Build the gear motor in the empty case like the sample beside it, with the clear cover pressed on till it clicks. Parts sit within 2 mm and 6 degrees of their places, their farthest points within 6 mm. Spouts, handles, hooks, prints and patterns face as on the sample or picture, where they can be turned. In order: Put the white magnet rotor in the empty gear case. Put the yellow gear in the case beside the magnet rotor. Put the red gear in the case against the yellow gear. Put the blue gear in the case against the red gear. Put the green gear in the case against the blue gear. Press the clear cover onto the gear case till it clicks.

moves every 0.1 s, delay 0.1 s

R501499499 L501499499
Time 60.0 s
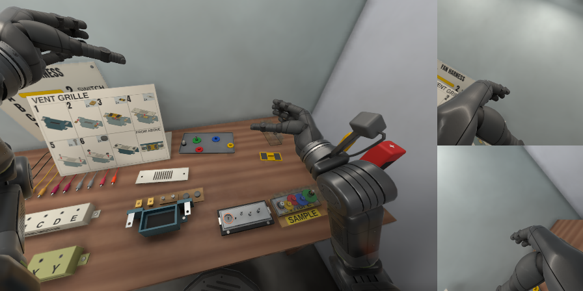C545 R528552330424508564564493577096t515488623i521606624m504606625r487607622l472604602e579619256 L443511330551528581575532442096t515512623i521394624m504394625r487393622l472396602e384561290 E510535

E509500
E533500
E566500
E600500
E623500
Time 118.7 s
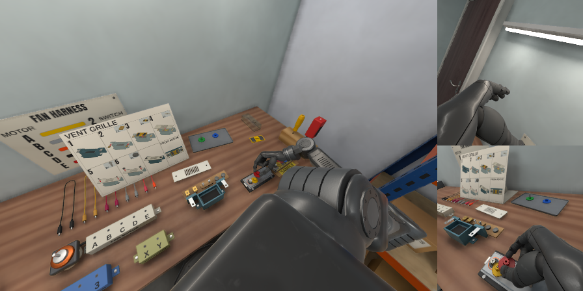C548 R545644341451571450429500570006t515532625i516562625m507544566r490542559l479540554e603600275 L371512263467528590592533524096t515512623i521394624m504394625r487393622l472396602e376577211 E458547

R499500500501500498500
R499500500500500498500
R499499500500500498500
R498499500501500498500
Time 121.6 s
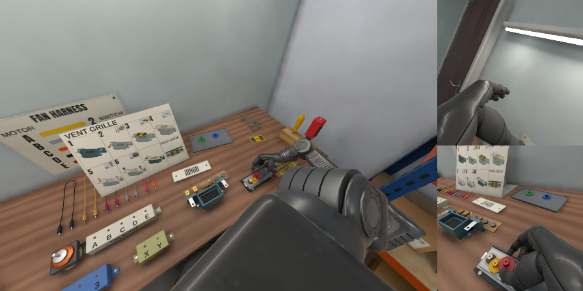C548 R545648342455575452429503570015t515526624i515568625m506544574r490540566l478540559e603600276 L371512263467528590592533524096t515512623i521394624m504394625r487393622l472396602e376577211 E458547

R483478529500510501500e501496516
R475485544500515501500
R471492551500517501500
R471497552500518501500
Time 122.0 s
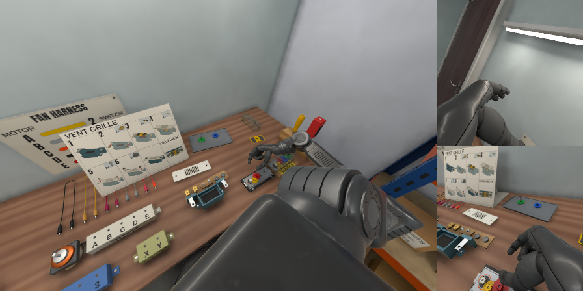C548 R539640352450575457438503578017t515524624i515569625m506544574r490540566l479539559e603598282 L371512263467528590592533524096t515512623i521394624m504394625r487393622l472396602e376577211 E458547

R471500552501518502500
R471501552501519502500
R470503552501519502500
R470504551501518501500
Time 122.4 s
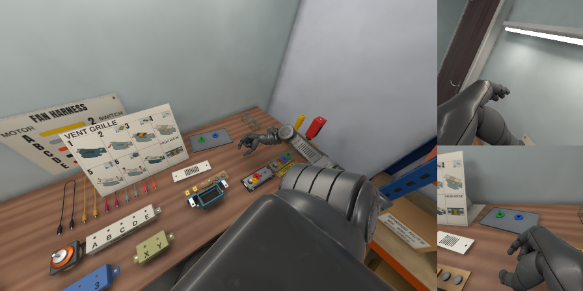C548 R528639372439574470458501591017t515524624i515569625m506544574r490540566l479539559e598601293 L371512263467528590592533524096t515512623i521394624m504394625r487393622l472396602e376577210 E458547

R470505552501518501500
R470506551500518501500
R469507551500519501500
R468509550501518501500
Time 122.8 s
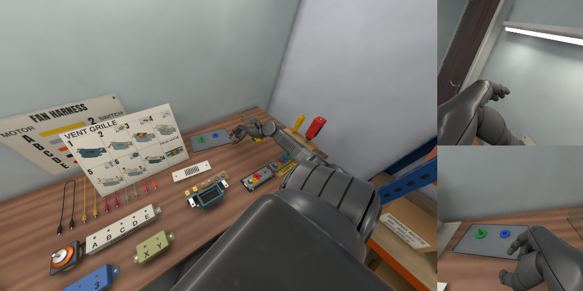C548 R517641393432572486480501598017t515524624i515569625m506544574r490540566l479539559e589603306 L371512263467528590592533524096t515512623i521394624m504394625r487393622l472396602e377577210 E458547

R468511549501518501500
R470513541501515501500
R474514529500511500500
R482513516500506500500
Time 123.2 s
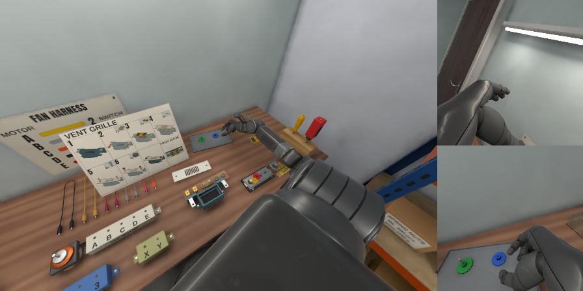C548 R505645412429571501502500600017t515524624i515569625m506544574r490540566l479539559e574608317 L371512263467528590592533524096t515512623i521394624m504394625r487393622l472396602e377577210 E458547

R491507506
R498502501501501500500
hold
hold
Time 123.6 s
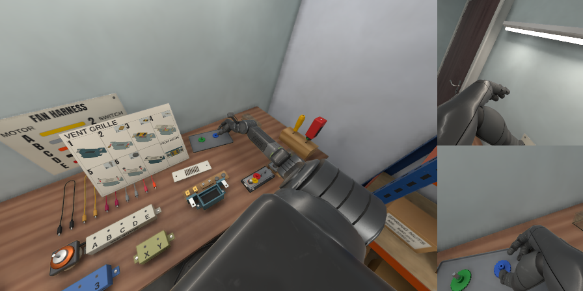C548 R500649417430571505508500600017t515524624i515569625m506544574r490540566l479539559e567610319 L371512263467528590592532523096t515512623i521394624m504394625r487393622l472396602e377577210 E458547

hold
R499499499
R496502499
R491507499
R489510500
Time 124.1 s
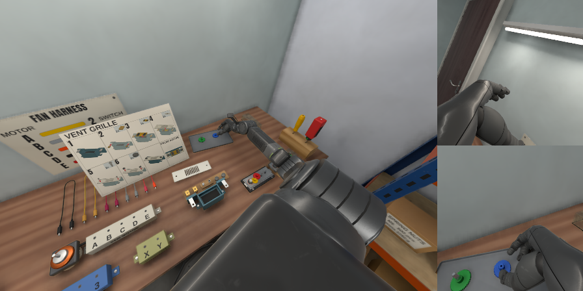C548 R500649417430571506508500600017t515524624i515569625m506544574r490540566l479539559e567611319 L371512263467528590592533523096t515512623i521394624m504394625r487393622l472396602e377577210 E458547

R491510500
R494509500
R497509499
R500506499
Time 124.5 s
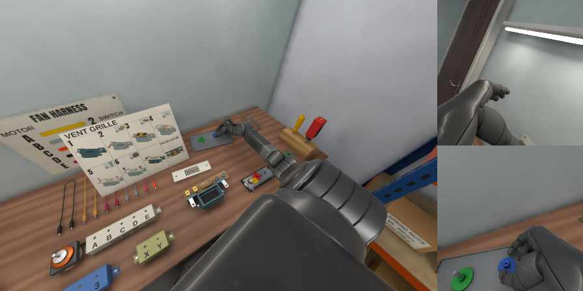C548 R497653417430571506508500600017t515524624i515569625m506544574r490540566l479539559e563612319 L371512263467528590592532523096t515512623i521394624m504394625r487393622l472396602e377577210 E458547

hold
R500500499
hold
Rt500505500i500496500
hold
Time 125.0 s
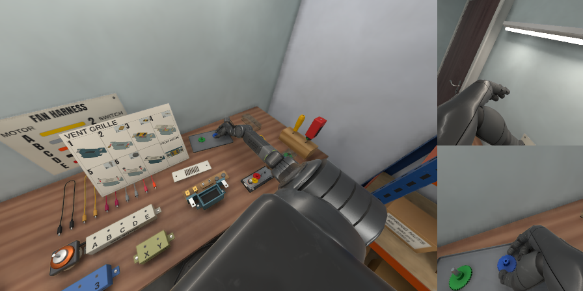C548 R497655417430571506508500600017t515524624i515569625m506544574r490540566l479539559e562613319 L371512263467528590592533523096t515512623i521394624m504394625r487393622l472396602e377577210 E458547

Rt500499500i500496500
R500499500t500502500
Rt500507499i501494499m500500498r500501498l500500499
Rt500509498i501492498m500500497r500500497l500500497
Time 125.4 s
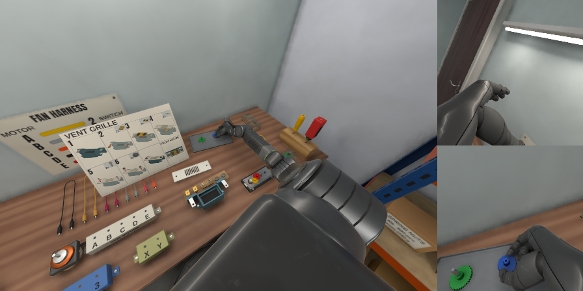C548 R497655417430571506508500600014t515526624i515566625m506544574r490540566l479539559e562613320 L371512263467528590592533523096t515512623i521394624m504394625r487393622l472396602e377577210 E458547

Rt500509498i501492498m500500497
Rt499505499i500494499m500500497r500500497l501500497
Rt500503499i500497499m500500497r500500497
Rt499504499i500496499m500500497l500500498
Rt500505499i501495499m500500497r500501498l500501498
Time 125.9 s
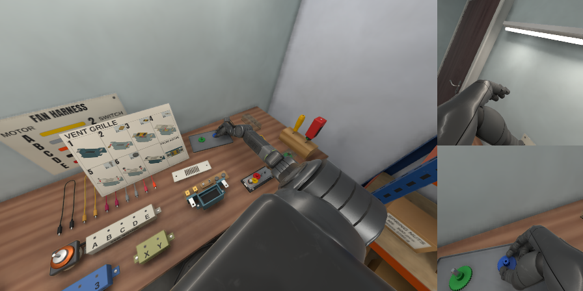C548 R497655417430571506508500600009t516529624i516564625m506544569r491540561l479539555e562613320 L371512263467528590592532523096t515512623i521394624m504394625r487393622l472396602e377577210 E458547

R500498499i500496499m500500497
R501489498t500506499i501495499r499501498
R503479494t500504499i500496499m500500498r499501498l500501498
R513473482t500503499i500497499m500500499l500500499
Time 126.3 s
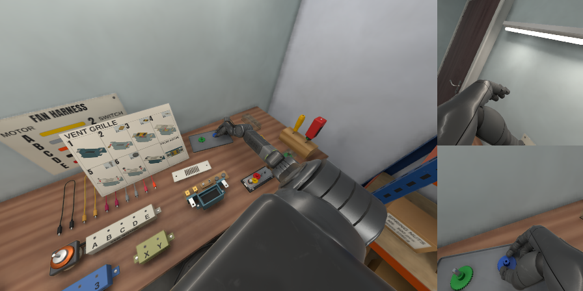C548 R497653417429571506508500600009t516530624i516564625m506544566r490541559l479541554e563613319 L371512263467528590592532523096t515512623i521394624m504394625r487393622l472396602e377577210 E458547

R524477468500499500500m500500501r500501500
R531482457i500496499l500500501
R533486454500498500500t500505499i501495499m500500501
R533489454t500506498i501494498m500500499r500501499l500500499
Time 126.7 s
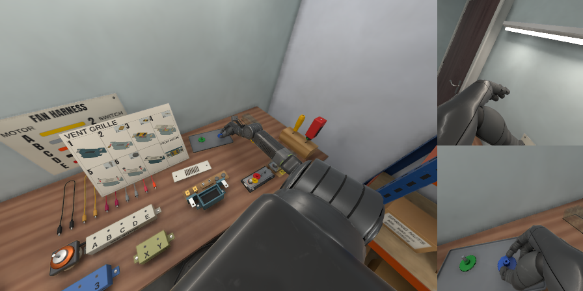C548 R506645404430571505507500600009t516530624i515564625m506544566r490542559l478541553e576611311 L371512263467528590592533523096t515512623i521394624m504394625r487393622l472396602e377577210 E458547

R534490454500498500500t500507498i501493498m500501498r500501498
R533492454500498501500t500508498i501492498l500501498
R533493453500497501500t501510497i501491497m500501498
R534493453t501510498r500500499
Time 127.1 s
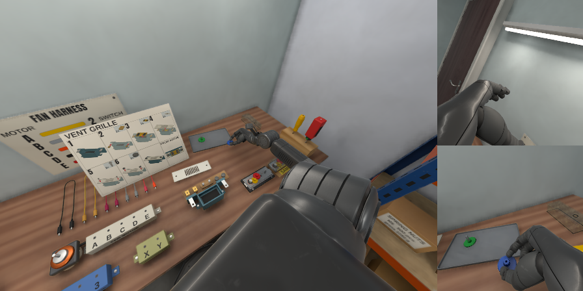C548 R519642386430571504505500600009t515530624i516564625m506545564r490543557l478541552e592607295 L371512263467528590592533523096t515512623i521394624m504394625r487393622l472396602e377577210 E458547

R534493453499498500500
R534495454499498500500
R533495454e519478450
R534496455500498500500e506491442
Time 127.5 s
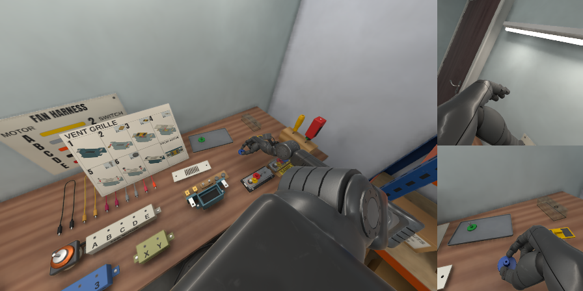C548 R532640368430571502503500600010t515529624i516563625m507545563r490543556l478542551e603599277 L371512263467528590592533523096t515512623i521394624m504394625r487393622l472396602e376577211 E458547

R533497455e491505436
R532499455500498500500e479514436
R530502456500498500500e472516441
R524508466e471517456
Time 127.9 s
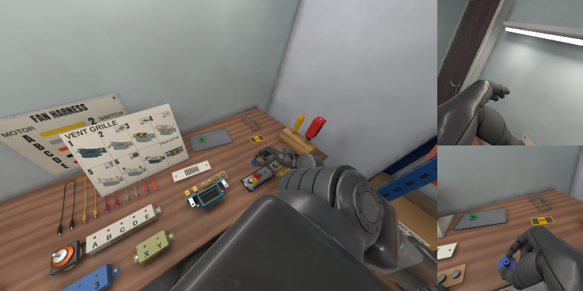C548 R547639348430571501501500600010t515530624i516563625m507545563r490543556l478542551e598600248 L371512263467528590592533524096t515512623i521394624m504394625r487393622l472396602e376577211 E458547

R515512478e480511474
R507510490e490505489
R502504497499499500500t501506498i501494498
R500500501t500503499i500497499m500500501
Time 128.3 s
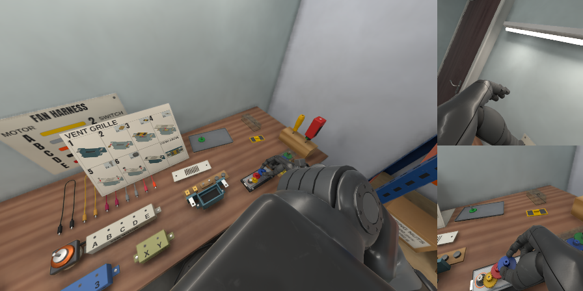C548 R552642342430571500500500600010t515530624i516563625m507545563r490543556l478542551e593603241 L371512263467528590592533524096t515512623i521394624m504394625r487393622l472396602e376577211 E458547

Rm500499502r500500501l501499501
Rm500499503r500499502l501499502
R499500501
R499502501
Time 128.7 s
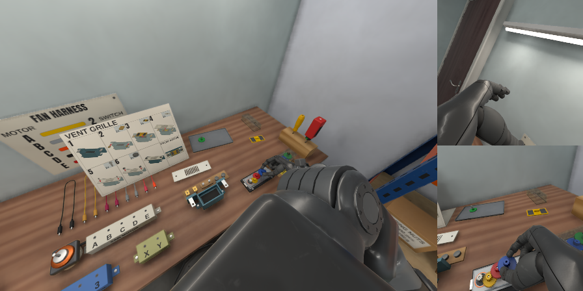C548 R552642342429571499500500600009t515529624i515564625m507544566r490542558l479541553e593603241 L371512263467528590592533524096t515512623i521394624m504394625r487393622l472396602e376577211 E458547

R500504501
R500504501
R499503501
R499503501
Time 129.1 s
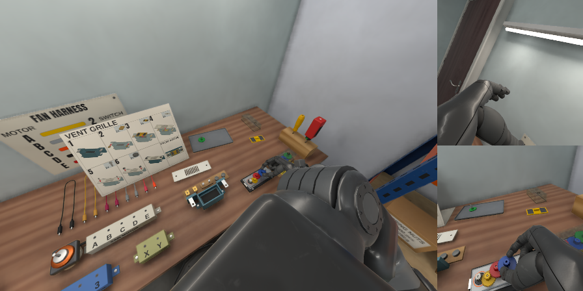C548 R552644342429571499499500600009t515529624i515564625m507544566r490542558l479541553e593604241 L371512263467528590592533524096t515512623i521394624m504394625r487393622l472396602e376577211 E458547

R499504501
R499505500
R499505500
R499505500m500500501r500500501l500500501
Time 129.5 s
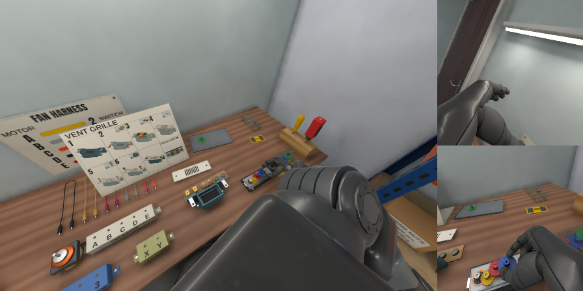C548 R552646342429571500500500600009t515529624i515564625m507544566r490542558l479541553e592604242 L371512263467528590592533524096t515512623i521394624m504394625r487393622l472396602e376577211 E458547

R499504501
hold
hold
hold
Ri500498500m500500501r500500501
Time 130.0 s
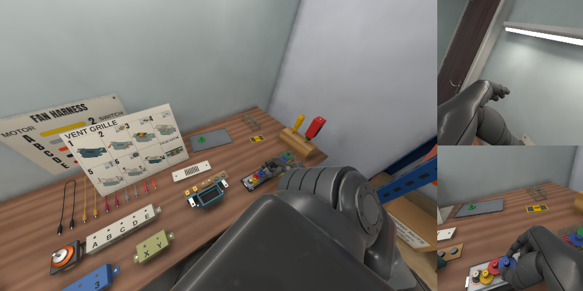C548 R552647342429571499500500600009t515529624i515564625m507544567r490542559l478541554e592605242 L371512263467528590592533524096t515512623i521394624m504394625r487393622l472396602e376577211 E458547

Rt500499500i500501500m500499503r500500502l500500502
Rt500496500i500504500m500498504r500500504l500500503
Rt500495500i500505500m500498504r499501504l501498505
Ri500504501m500499503r500500502l501498503
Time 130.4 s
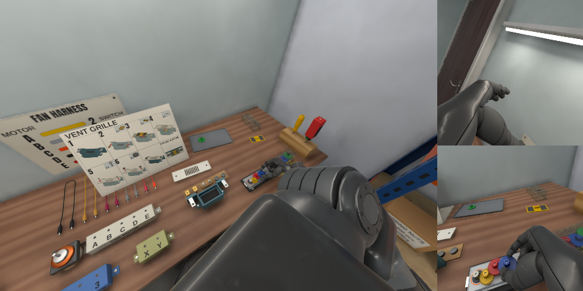C548 R552647342429571499500500600012t515527624i515566625m507542570r490542562l478541556e592605242 L371512263467528590592533524096t515512623i521394624m504394625r487393622l472396602e376577211 E458547

Rm500500502r500500502l501499502
R499494501t500497500i500504500r500499501l500500501
R497483502i500503500m500501501r500499501
R488477510500500499500m500501501r500499501
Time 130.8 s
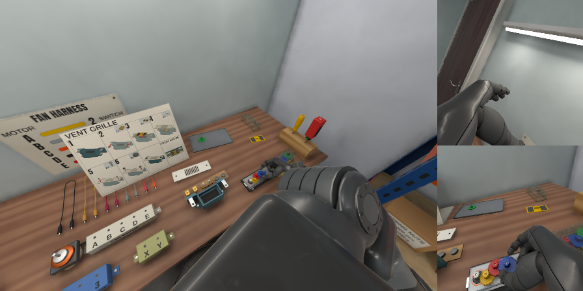C548 R552646343429571500500500600017t515524624i515570625m507542572r490541565l479539559e592605242 L371512263467528590592533524096t515512623i521394624m504394625r487393622l472396602e376577211 E458547

R474479523500501498500m499502502
R462485535500501497500
R456491540500501497500
R454496542500502497500
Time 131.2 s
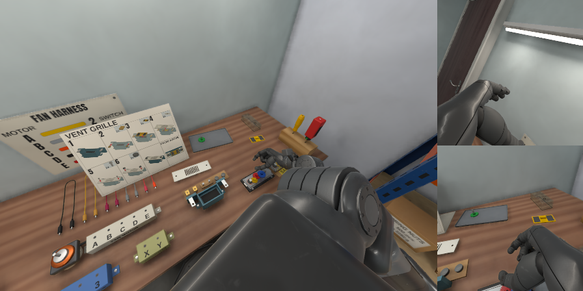C548 R541639352431573500500500600020t515522624i515572626m506544574r490541566l479539560e595605250 L371512263467528590592533524096t515512623i521394624m504394625r487393622l472396602e376577211 E458547

R455498541500502497500e481527550
R455498541500502496500
R455499540500502496500
R455500540500502496500
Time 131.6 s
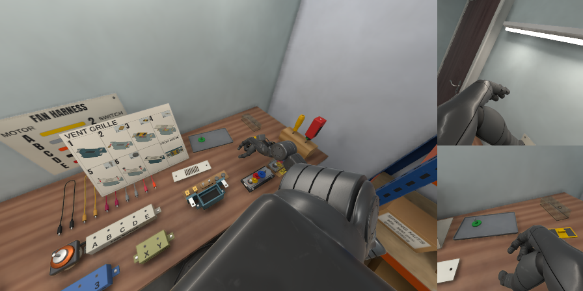C548 R522638370435576501503501600021t515522624i515572626m506544574r490541566l479539560e587617276 L371512263467528590592533524096t515512623i521394624m504394625r487393622l472396602e377577211 E458547

R455502540500502496500
R455502540500502496500
R455502540500502496500
R455502539501501497500
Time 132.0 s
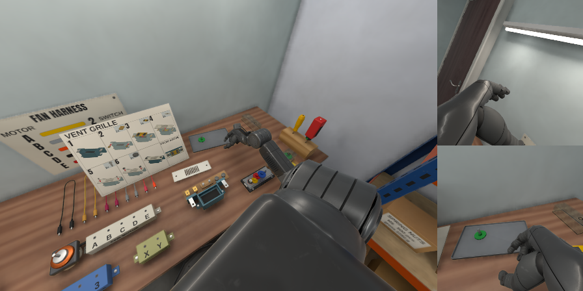C548 R507639384439579502505501600021t515522624i515572626m506544574r490541566l479539560e577621290 L371512263467528590592533524096t515512623i521394624m504394625r487393622l472396602e377577210 E458547

R455503539501501497500
R455505538501502497500
R455507537500502497500
R460510531500502497500
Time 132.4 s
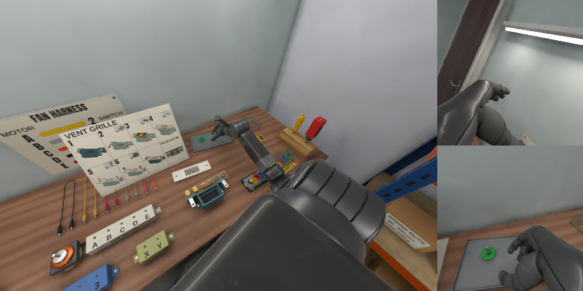C548 R487642401443582504507500600021t515522624i515572626m506544574r490541566l479539560e556622310 L371512263467528590592532524096t515512623i521394624m504394625r487393622l472396602e377577210 E458547

R469513522
R480512512
hold
hold
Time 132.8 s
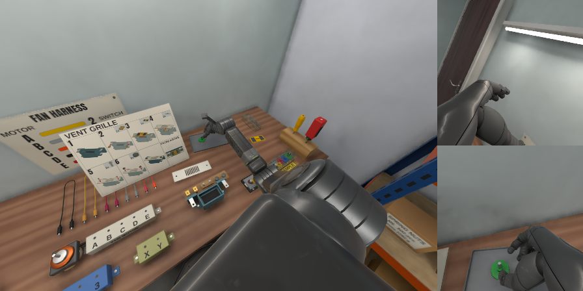C548 R479646408444583504508500600021t515522624i515572626m506544574r490541566l479539560e547620315 L371512263467528590592532524096t515512623i521394624m504394625r487393622l472396602e377577210 E458547

R501500498500500500500
hold
R500501499
R496507500
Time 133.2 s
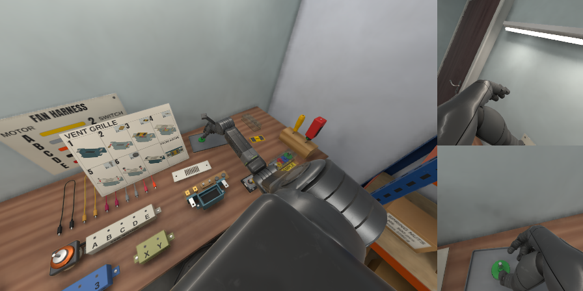C548 R479646408444583504508500600021t515522624i515572626m506544574r490541566l479539560e546620315 L371512263467528590592532523096t515512623i521394624m504394625r487393622l472396602e377577210 E458547

R492515500
R490517499
R493515499
R496512499
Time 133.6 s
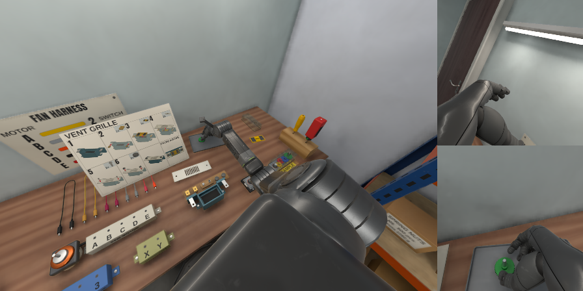C548 R476651408444583504508500600021t515522624i515572626m506544574r490541566l479539560e544621315 L371512263467528590592532523096t515512623i521394624m504394625r487393622l472396602e377577210 E458547

R498510499
R500505500
hold
R501499500
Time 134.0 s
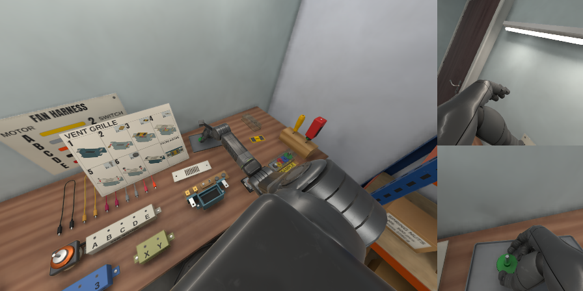C548 R475655408444583504508500600021t515522624i515572626m506544574r490541566l479539560e542622314 L371512263467528590592532523096t515512623i521394624m504394625r487393622l472396602e377577210 E458547

Rt500502501i500497500
Rt500504501i500495500
Rt500505500i500495500
Rt500506500i500494500
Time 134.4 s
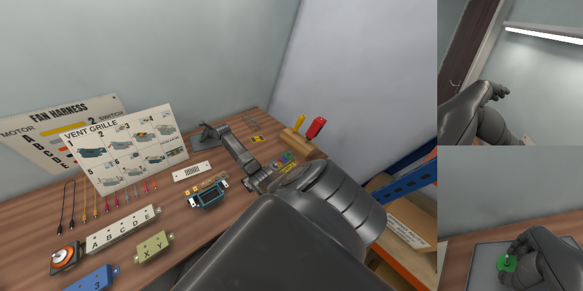C548 R475655408444583504508500600018t515523625i516570626m506544574r490541566l479539560e542622314 L371512263467528590592532523096t515512623i521394624m504394625r487393622l472396602e377577210 E458547

Rt500501500i500494500
Ri500493500
Ri500493499
Rt499500499
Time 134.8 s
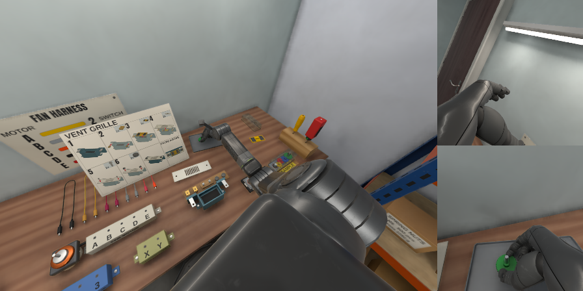C548 R475655408444583505508500600014t516525625i516564626m506544574r490541566l479539560e542622314 L371512263467528590592532523096t515512623i521394624m504394625r487393622l472396602e377577210 E458547

Rt499507498i500494498m500500499
Rt500511497i501492497m500500497r500500498l500500498
Rt501515497i502489497r500500497l501500497
Rt501515497i502488496m500500497
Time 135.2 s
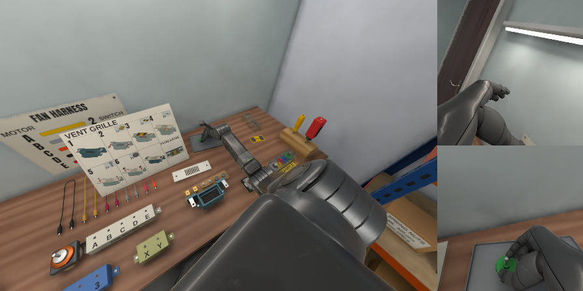C548 R475655408444583504508500600013t515525624i516562625m506544573r490541565l478539559e542622314 L371512263467528590592532523096t515512623i521394624m504394625r487393622l472396602e377577210 E458547

Rm500500497r500500497l501501497
Rm500500497r500500497
hold
Rm500500497r500500497l500500498
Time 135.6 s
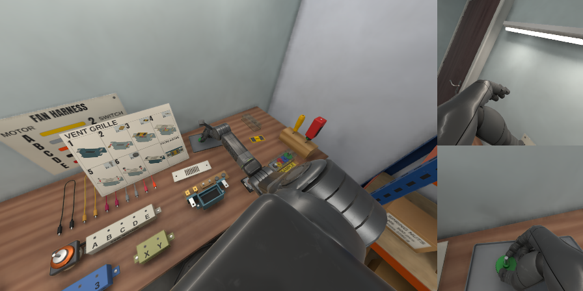C548 R475655408444583504508500600012t516526625i516563626m506544569r490541561l479540555e542622314 L371512263467528590592532523096t515512623i521394624m504394625r487393622l472396602e377577210 E458547

R500495499
R502484498m500500497r500501497l500500498
R510476492t500512497i501489497m500500497l500501498
R525474482t500508498i501493498
R536479472500499500500t500507498i500494498r499501500l500501500
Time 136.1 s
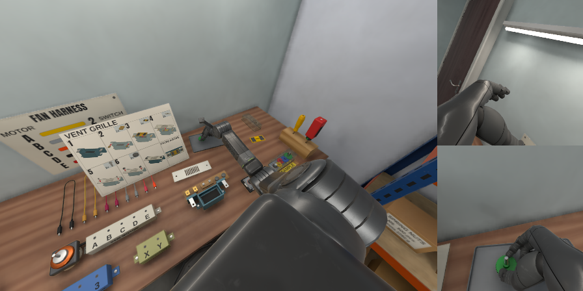C548 R478649406444583505508500600012t515526625i516563626m506544565r490541557l479541552e547622312 L371512263467528590592532523096t515512623i521394624m504394625r487393622l472396602e377577210 E458547

R543483468500498500500t501508498i501493498m500500501
R545487467t501509498i501491498m500500501
R546490467500498500500t500510498i501490497m501500500
R545492466t500512498i501489497m500501499r500501499l500500499
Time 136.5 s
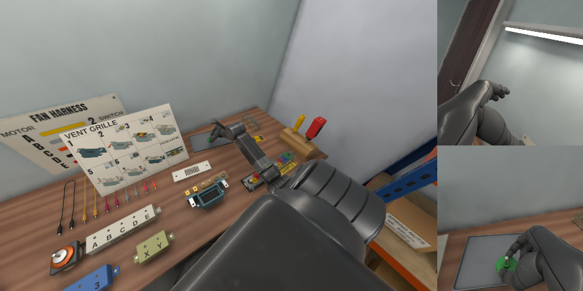C548 R492643395444583504507500600012t515526624i516563626m506544565r490542558l478541552e560623305 L371512263467528590592532523096t515512623i521394624m504394625r487393622l472396602e377577210 E458547

R546492466500498500500t501513497i502488496m500501498
R545493466499498500500i502487496
R545493466499498500500r500501499
R545494467
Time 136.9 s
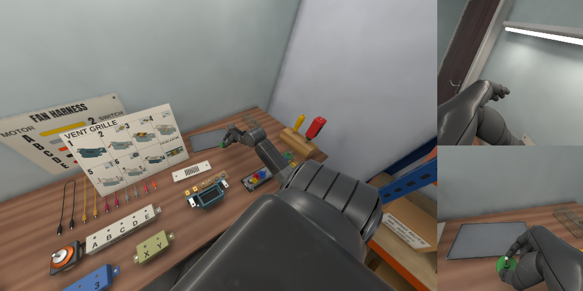C548 R509640382444583503505500600013t515526625i516563626m506545563r490543557l478541552e577621292 L371512263467528590592532523096t515512623i521394624m504394625r487393622l472396602e377577210 E458547

R545494467500498500500
R545495467
R545495466500498500500
R545496466
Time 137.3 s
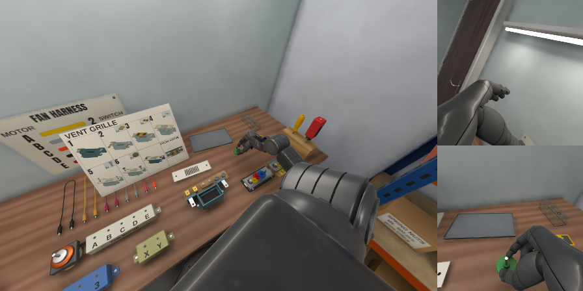C548 R527638369444583502503500600013t515526625i515563626m506545563r490543556l478541551e590614276 L371512263467528590592533523096t515512623i521394624m504394625r487393622l472396602e377577211 E458547

R545497467500498500500
R544499468
R544501468t501512497i502489497l500501499e507480456
R537506473499499500500t501511497i502490497e496492462
